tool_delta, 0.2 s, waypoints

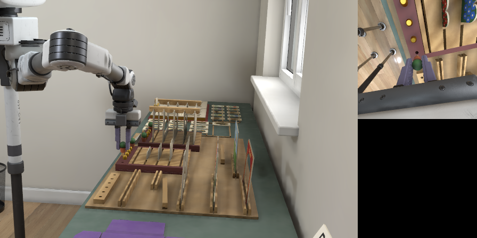R -171 435 1523, 1 100 -1, 100 -1 -8, 20. Base. Camera 526, 1 22 98, 100 -3 0

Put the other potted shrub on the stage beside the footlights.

R500500506500500500480 B500500500
